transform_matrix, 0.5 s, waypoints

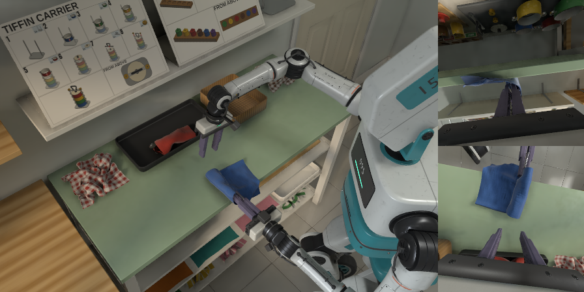R 592 -249 892, 15 0 -99, 72 69 11, 50. L 485 -109 806, 68 -73 1, 73 68 -2, 5. Base. Camera 511 685 1942, 3 -67 -74, -100 -5 0
right matrix: -0.681 0.717 0.148 0.592 0.725 0.689 -0.002 -0.249 -0.103 0.106 -0.989 0.892; gripper: 0.050
left matrix: -0.007 0.730 0.684 0.485 -0.015 0.683 -0.730 -0.109 -1.000 -0.015 0.006 0.806; gripper: 0.005
base: 0.000 0.000 0.000

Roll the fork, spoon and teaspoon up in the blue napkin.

right matrix: -0.681 0.717 0.148 0.592 0.725 0.689 -0.002 -0.249 -0.104 0.106 -0.989 0.892
left matrix: 0.249 0.682 0.688 0.481 0.221 0.651 -0.726 -0.113 -0.943 0.332 0.011 0.806
